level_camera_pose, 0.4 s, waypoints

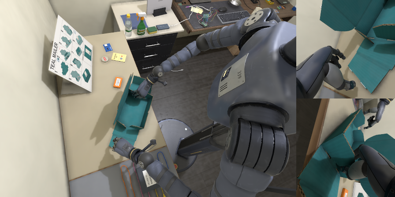R 26 894 457, -61 78 11, -19 -1 -98, 0, tips 17 43 122, 23 55 125, 6 52 125, -12 50 120, -28 50 109. L -53 869 113, -34 94 0, 71 26 -65, 49, tips 15 -3 124, 15 -91 125, 6 -44 74, -10 -40 66, -22 -39 60. Base. Camera 1747, 11 90 43, 99 -12 0
R506723364439578511481499402000t500500500i500500500m500500500r500500500l500500500 L487717278466594500571526435049t500500500i500500500m500500500r500500500l500500500 B500500500

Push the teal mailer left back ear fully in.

R506723364440579512481500402000t503532482i496480490m499489495r501497499 L490720289474596506542517411049
